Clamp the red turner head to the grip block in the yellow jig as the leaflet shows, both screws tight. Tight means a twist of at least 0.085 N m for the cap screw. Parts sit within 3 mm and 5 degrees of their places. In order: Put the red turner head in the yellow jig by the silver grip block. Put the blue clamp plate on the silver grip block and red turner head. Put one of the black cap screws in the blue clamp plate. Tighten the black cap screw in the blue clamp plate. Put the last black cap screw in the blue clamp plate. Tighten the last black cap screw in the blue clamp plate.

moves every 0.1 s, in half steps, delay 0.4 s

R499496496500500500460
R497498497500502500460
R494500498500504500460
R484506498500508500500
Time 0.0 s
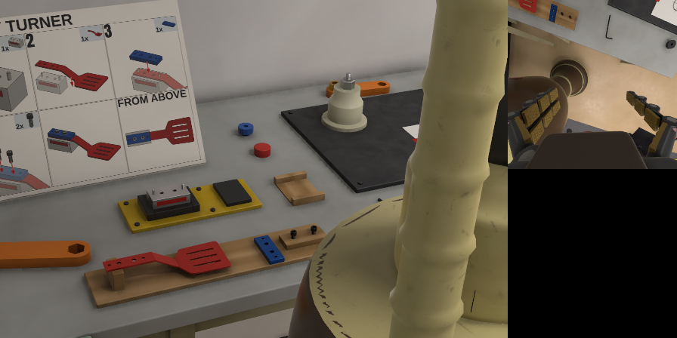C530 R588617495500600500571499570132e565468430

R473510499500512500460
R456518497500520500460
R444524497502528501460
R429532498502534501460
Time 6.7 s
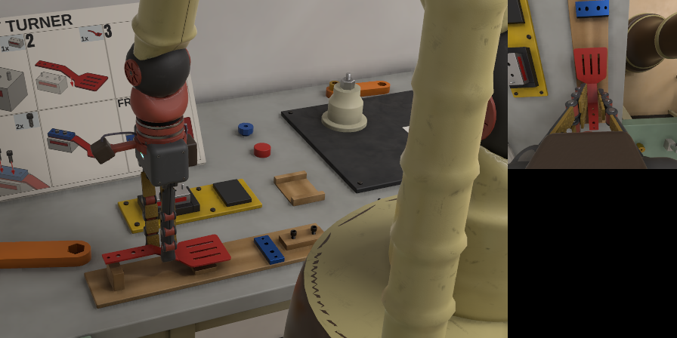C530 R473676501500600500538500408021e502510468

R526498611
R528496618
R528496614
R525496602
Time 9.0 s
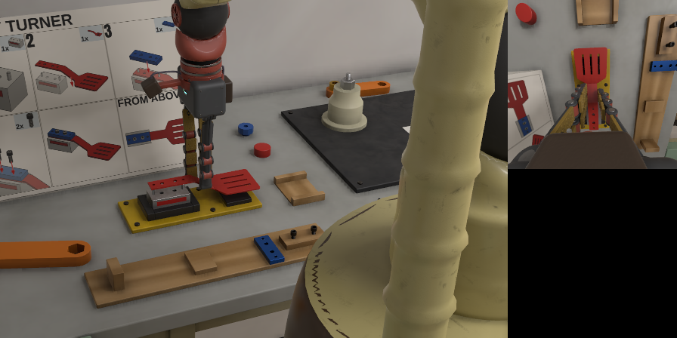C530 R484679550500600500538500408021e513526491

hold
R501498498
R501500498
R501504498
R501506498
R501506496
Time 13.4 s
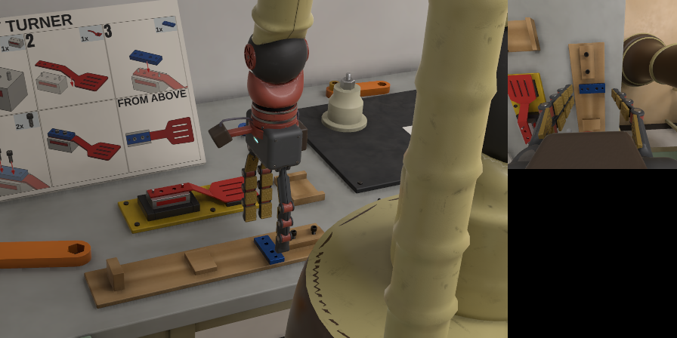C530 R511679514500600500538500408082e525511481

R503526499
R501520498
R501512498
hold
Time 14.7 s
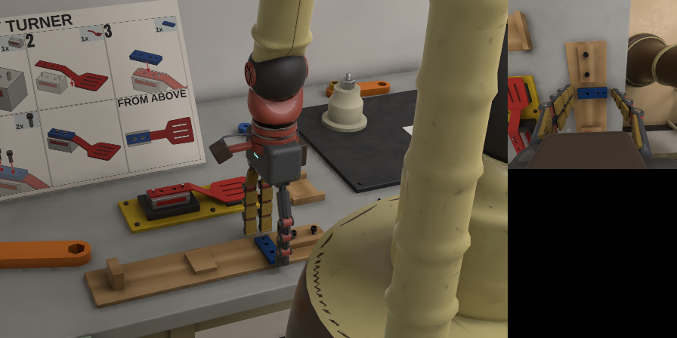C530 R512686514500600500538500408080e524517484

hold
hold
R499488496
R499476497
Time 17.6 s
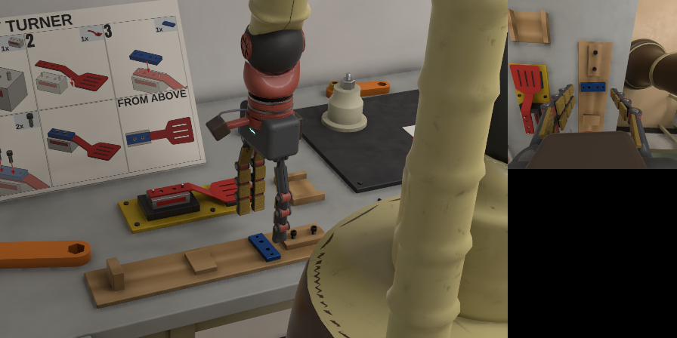C530 R510678516499600500547500412081e525511481

R499504497
R499514497
R499522497
R498524499500502500500
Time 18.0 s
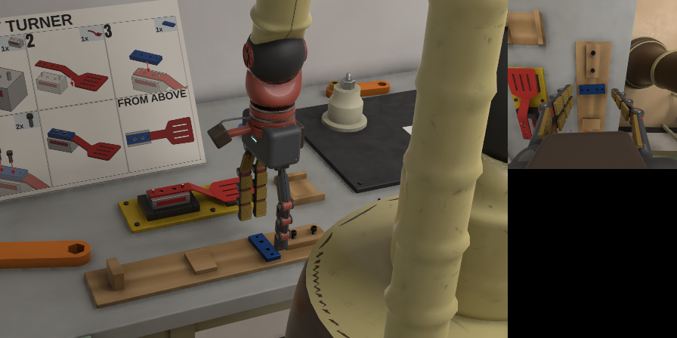C530 R510680516499600501545501411082e525512481

R499520497
R501512496
R501504498
hold
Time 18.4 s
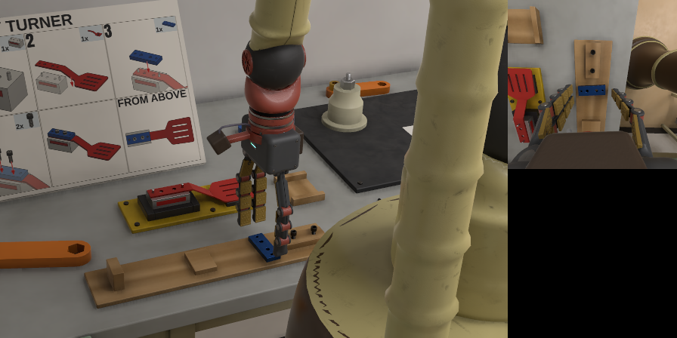C530 R510684516499600500545501411082e524516483

hold
R501496498500500500470
hold
hold
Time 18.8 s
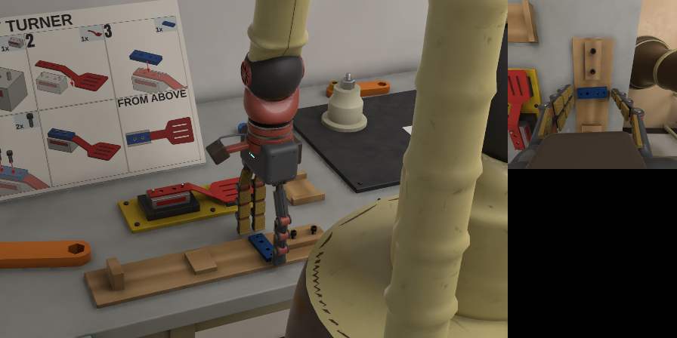C530 R510686516499600500544500410082e523518484

hold
hold
hold
hold
hold
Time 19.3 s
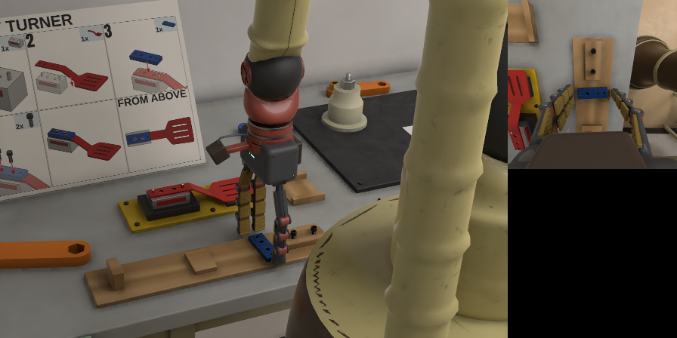C530 R510686516499600500544500410079e523518484

hold
hold
R501486498
R499472497500498500500
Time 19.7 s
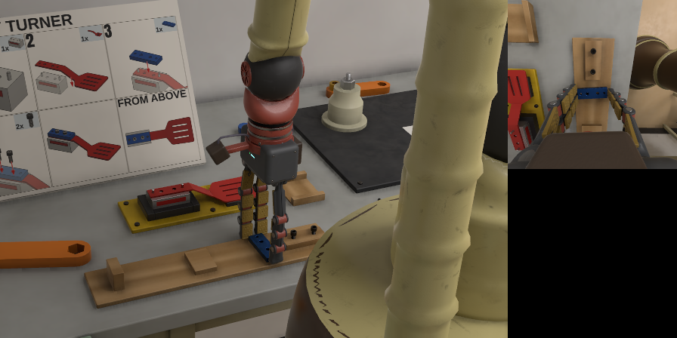C530 R510686516500600500544500410063e523518484

R492450504500492500500
R484438509500480500500
R464440523500460500500
R445456536500442500500
R424474552500420500500
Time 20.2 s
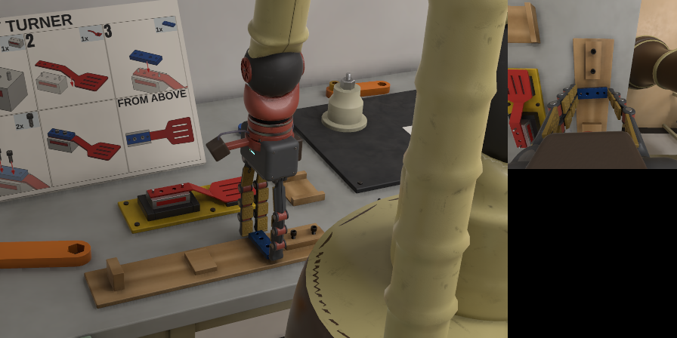C530 R510684516499600500545500411063e524516483

R412490562500404500500
R404496566499398502500
R404498566499398502500
R415496559501406503500
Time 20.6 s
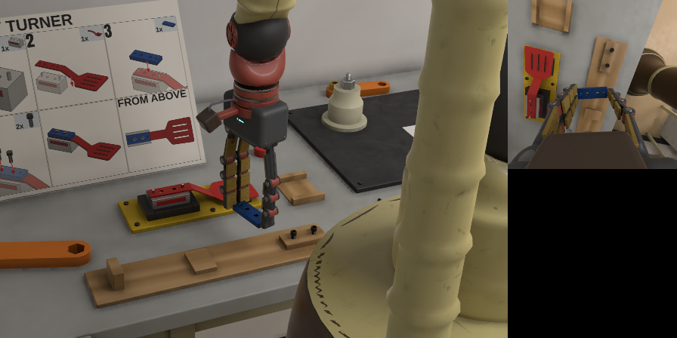C530 R503673520500600500567501426063e522509479

R429496549501418503500
R449498535501440504500
R467504522501462503500
R484512509501480503500
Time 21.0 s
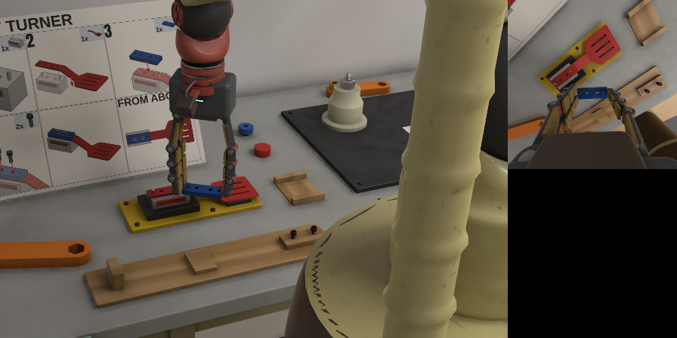C530 R483672535500600499599499490063e513516483

R495514502
R501510498
hold
R501496498
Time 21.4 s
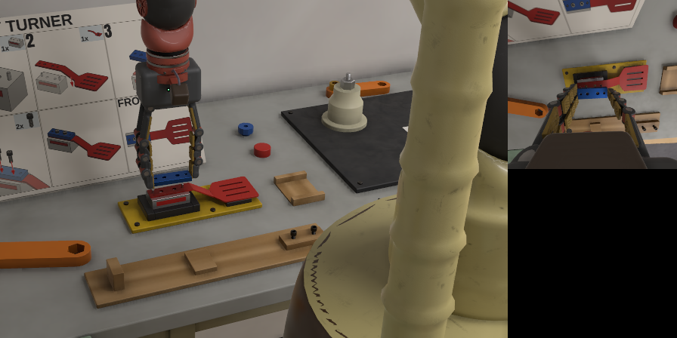C530 R470673543500600499593501537063e507524486

hold
hold
R502498501
hold
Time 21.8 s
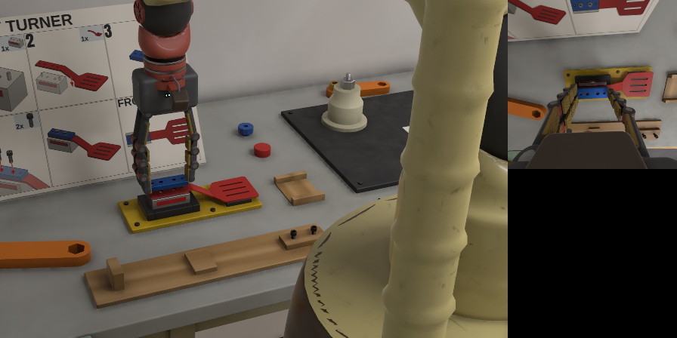C530 R470676544499600499592501539063e506525486

R503500499
R503502499
R503504499
R501504498
R501504496
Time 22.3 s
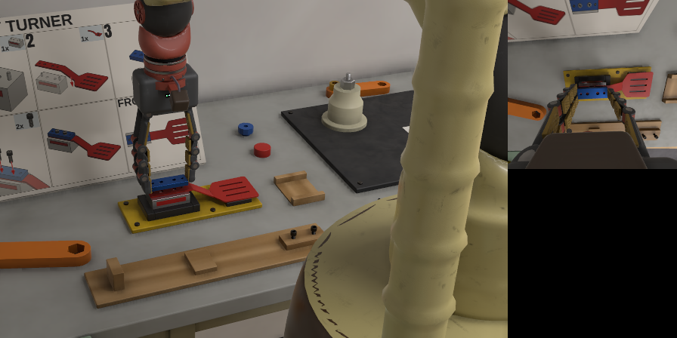C530 R470676544499600499592501538063e506525487

R501506496
R501504498
R501500498
hold
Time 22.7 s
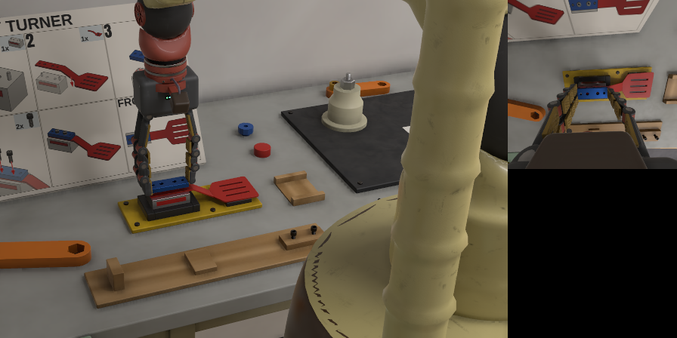C530 R470677544499600499592501538063e506526487

hold
hold
R501498498500500500514
R501498498500500500511
hold
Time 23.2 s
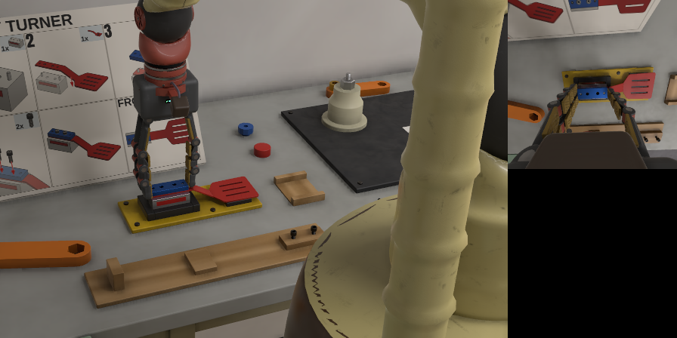C530 R470678544499600499592501538063e506527487

hold
hold
R503496499
hold
hold
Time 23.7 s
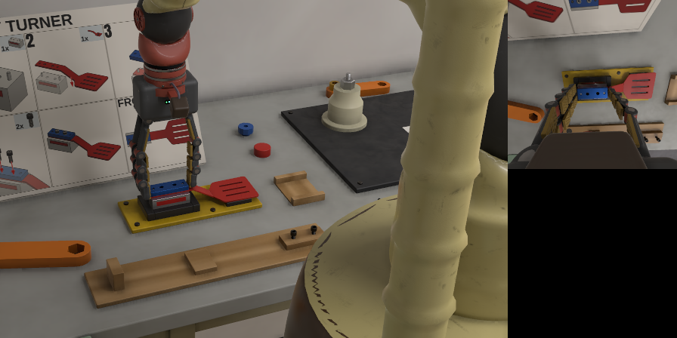C530 R470678544500600499592501538072e506527487

hold
R501486498
R501472496
R506462496500496500500
R516460491500492500460
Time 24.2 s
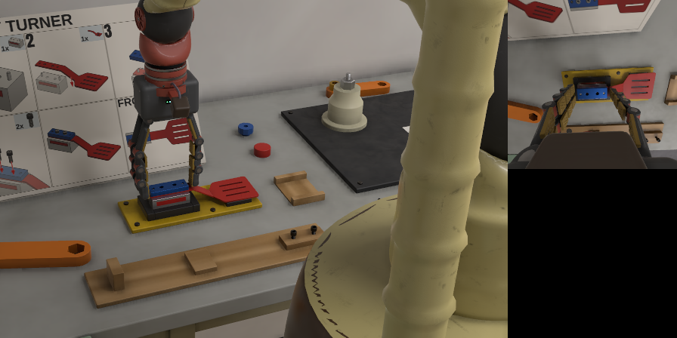C530 R471678544499600499592501538074e506527487

R536472481500480500460
R561488471500466500460
R589496459500450500500
R609496450500438500460
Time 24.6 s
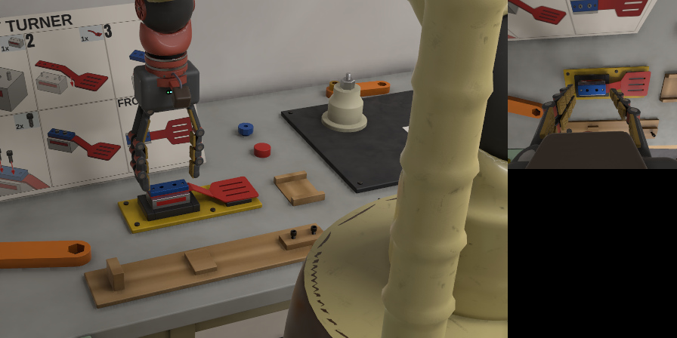C530 R472672543499600500591501541074e508522485

R624496442500430500460
R628496439500428500467
R621498441498430499500
R608502447499438497500
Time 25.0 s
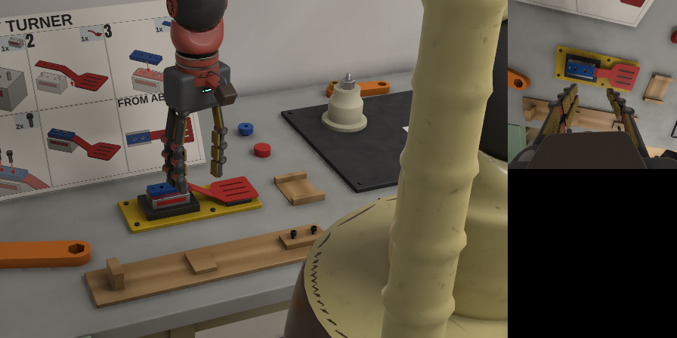C530 R489671535499600500572501569053e517514483

R582514459501452498500
R557526471501466498500
R531530484499480497500
R513526492499490497500
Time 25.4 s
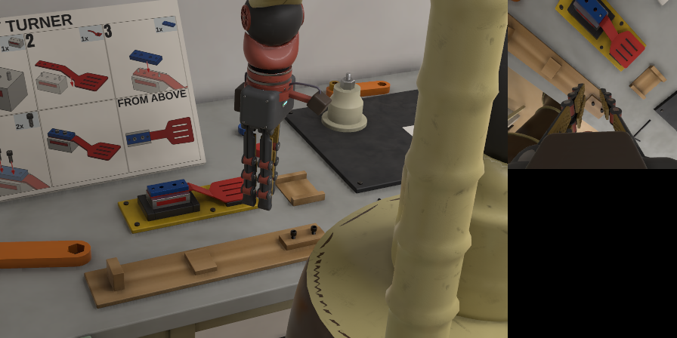C530 R512671525499600500535501594028e527508481

R503512497
R501502496
hold
hold
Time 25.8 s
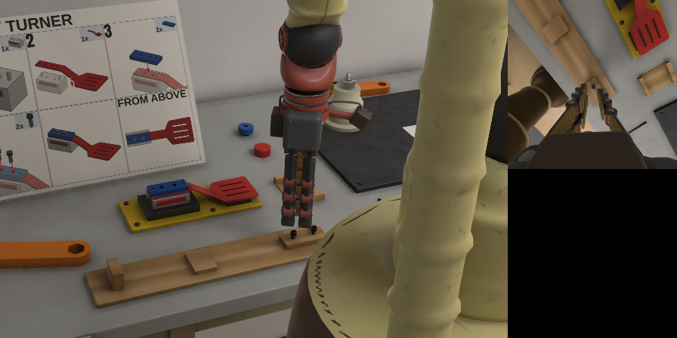C530 R522677520500600499513501599020e534509482

hold
hold
R500502500500502500500
R502508501
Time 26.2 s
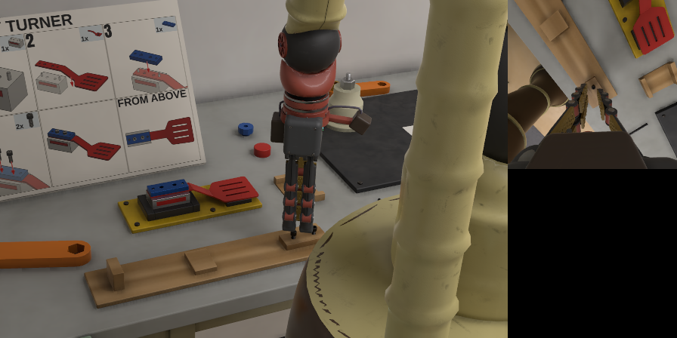C530 R523678519500600499512501599020e534511483

R502516501
R500518500502502501500
R501514498
R501508498
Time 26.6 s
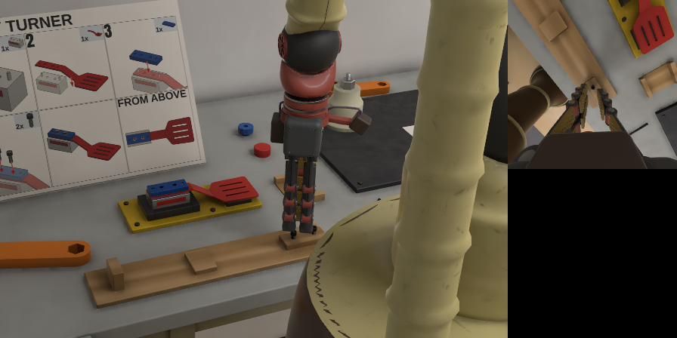C530 R523679520500600499513501599020e534512484

hold
hold
R501496498500500500480
hold
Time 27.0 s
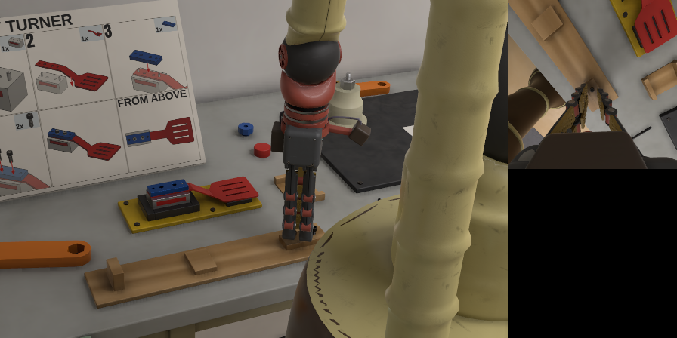C530 R523683520500600500514500599020e533514485

hold
R499496497
hold
hold
hold
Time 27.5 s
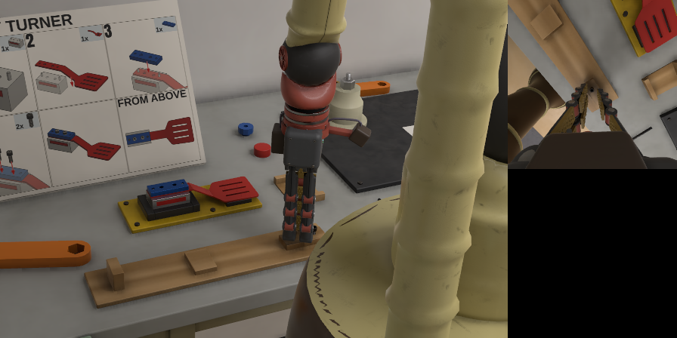C530 R523683520500600500514500599020e533515486

hold
hold
hold
R501486498
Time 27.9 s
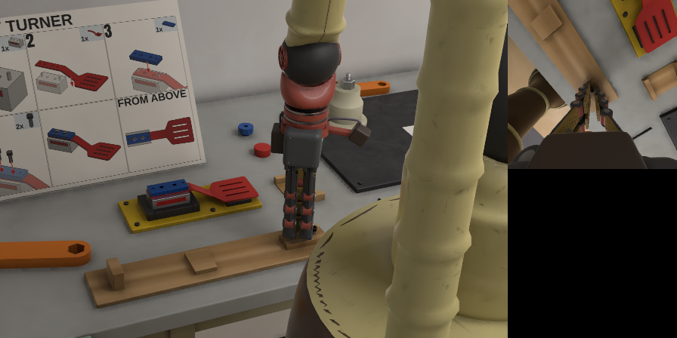C530 R523683520500600500514500599008e533515485

R501472498
R499450497500498500500
R496438499500496500500
R486438504500486500500
R474452508498474499500
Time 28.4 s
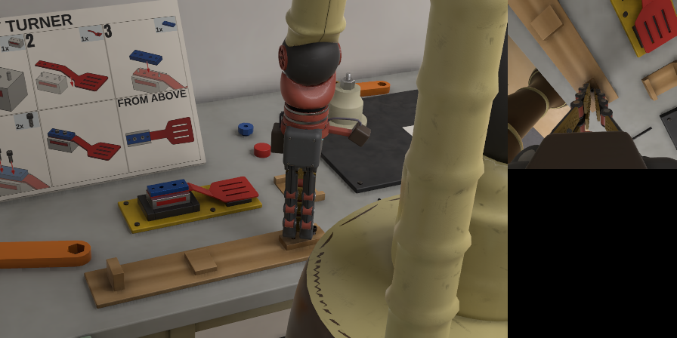C530 R523681520500600500514500599008e534513484

R459472515498456499500
R443488524500440500500
R426498529499424502500
R414498533499412502500
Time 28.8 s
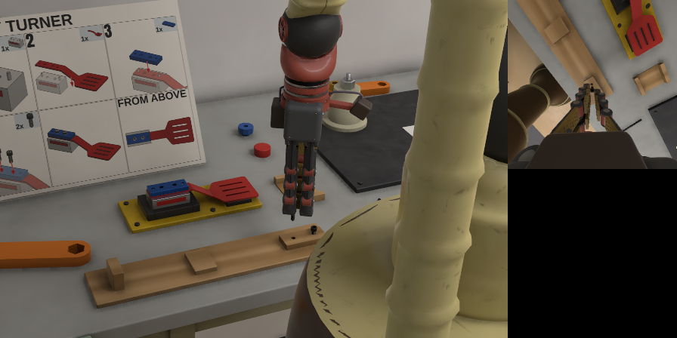C530 R522671521500600500510500600008e534506480

R404496538501402503500
R399496540501394503500
R399496540501394503500
R403496540501396503500
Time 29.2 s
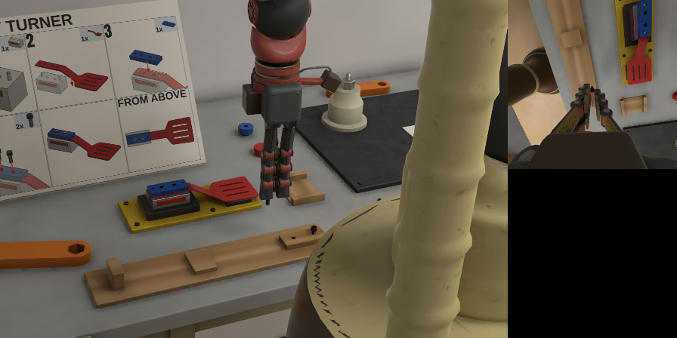C530 R508668527501600499460501592008e525508480

R411496536501404503500
R421496531501416503500
R438496525499432502500
R453496519499448502500
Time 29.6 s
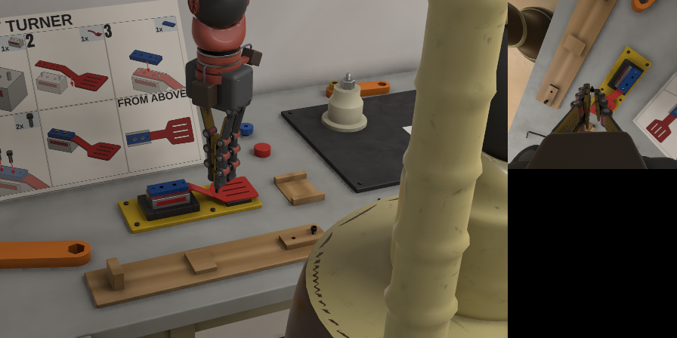C530 R489668535501600499412501547008e517512481

R471500511501466503500
R483504507501482503500
R495512502501492503500
R500516500
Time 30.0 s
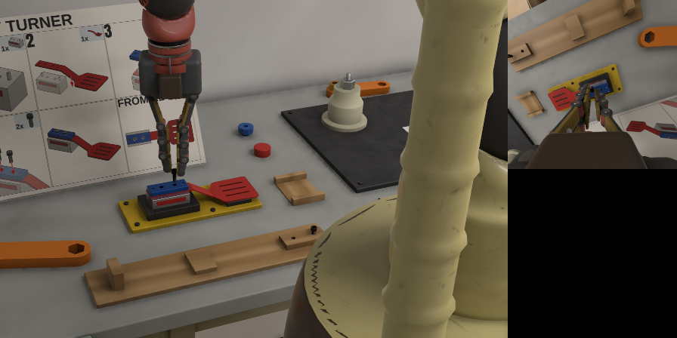C530 R472668542501600500401501487008e508519483

R501512496500500500500
hold
hold
hold
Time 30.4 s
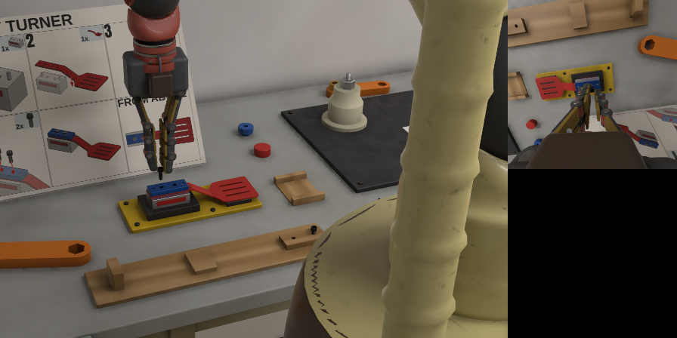C530 R467670544500600500405500470008e506522484

R503496499
hold
R504496501
hold
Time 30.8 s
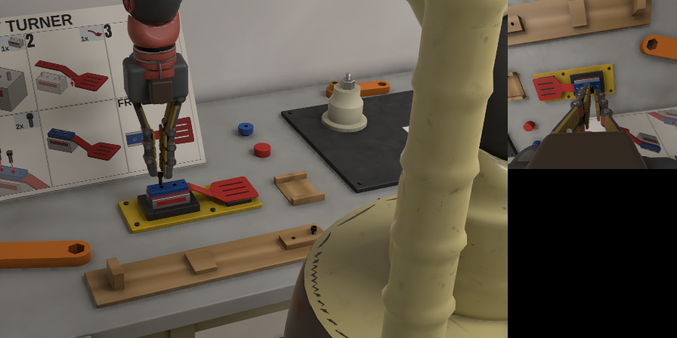C530 R467671544500600500405500470008e505523485

hold
hold
R501498498
R501500498
R501502498
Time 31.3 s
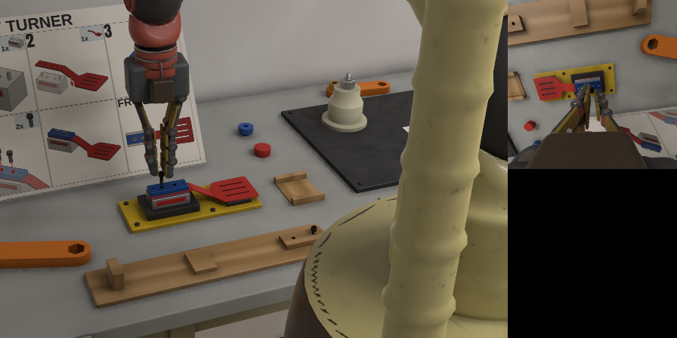C530 R467671545500600500405500470008e506523485

R501504498
R501506498
R501508498
R501508498
R501506498
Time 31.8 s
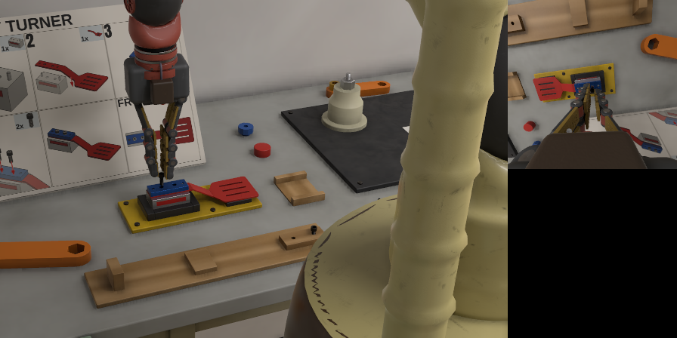C530 R467672545500600500405500470008e505524485

R503504499
R503502497
hold
R501498498
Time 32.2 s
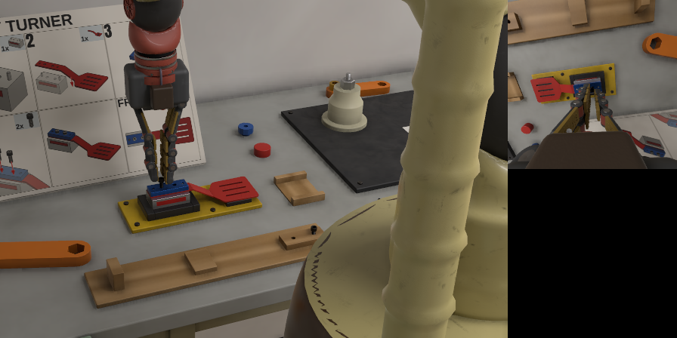C530 R467674545500600500405500470008e505526486

hold
hold
R504498499500548500500
R509498499500598500500
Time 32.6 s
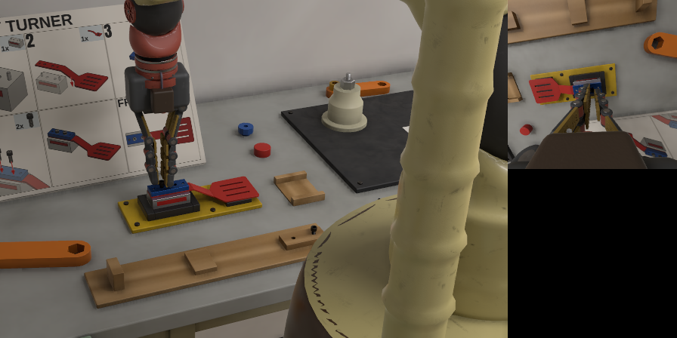C530 R467675545500600500405500470008e505526486

R510498497501620498500
R510498497501620498500
R508498494501620498500
R506498494501620498500
R505498493501620498500
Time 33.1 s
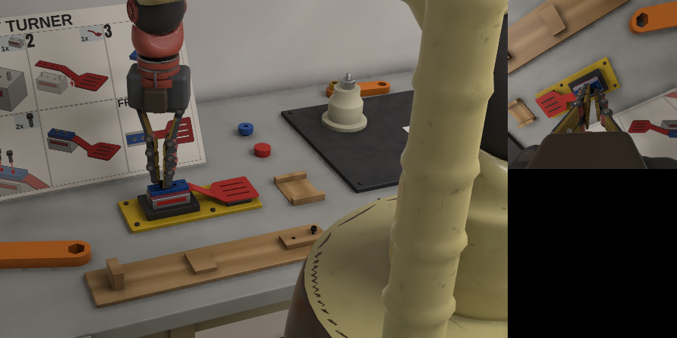C530 R468676545500600500403500526008e505526486

R503498492501620498500
R503498492500620500500
R501498492500620500500
R498498493500620500500
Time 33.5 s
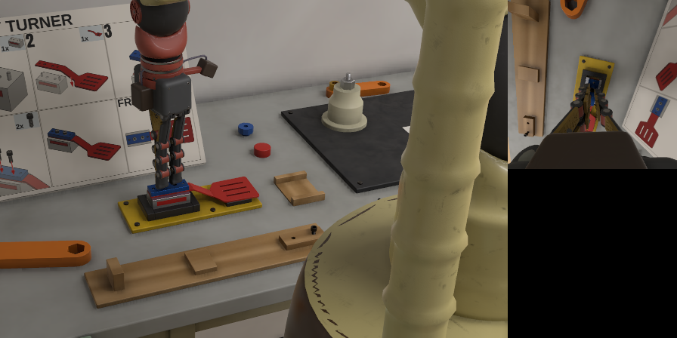C530 R470676544500600500448500586008e506526486

R498498493500620500500
R496498494500622500500
R495498496500622500500
R495498496500620500500
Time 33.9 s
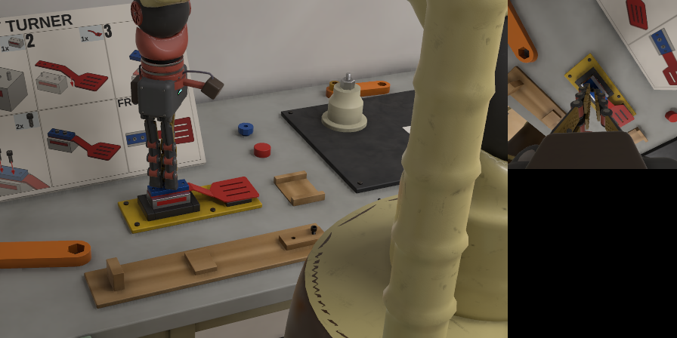C530 R470676542500600500533500594008e506525485

R494500498500620500500
R496500501502620501500
R496500501502620501500
R497500503500620500500
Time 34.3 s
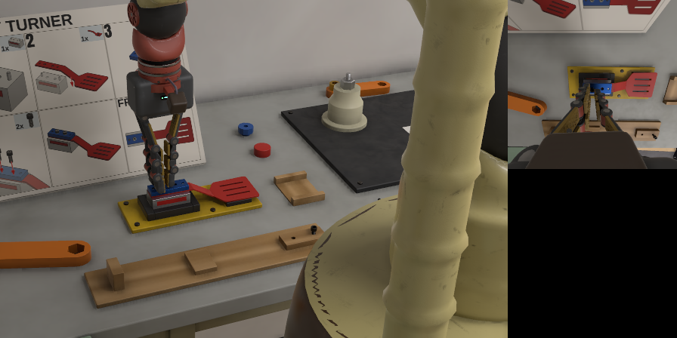C530 R469676541500600500594500534008e505525485

R497500503500620500500
R498500506501622498500
R500500506503622499500
R502500507502620501500
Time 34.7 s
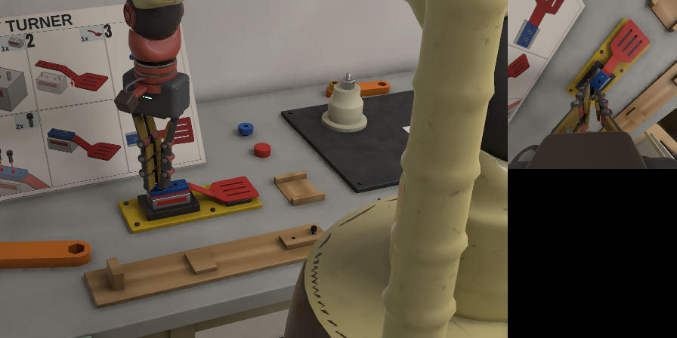C530 R467676541500600500586500449008e505525485

R504498506502620501500
R504498506501620498500
R505500504501612498514
R506498502503572499508
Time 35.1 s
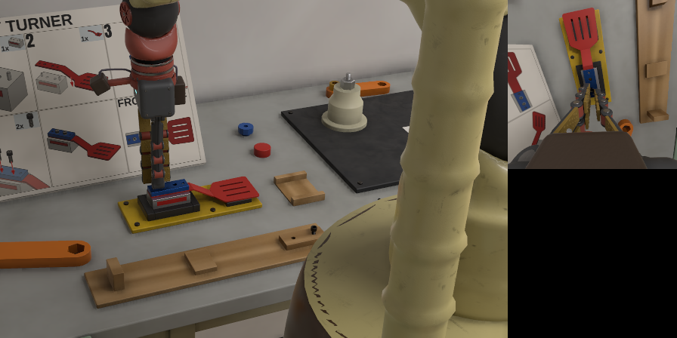C530 R466676543500600500515500401008e504526485

hold
R503498499500504500500
hold
hold
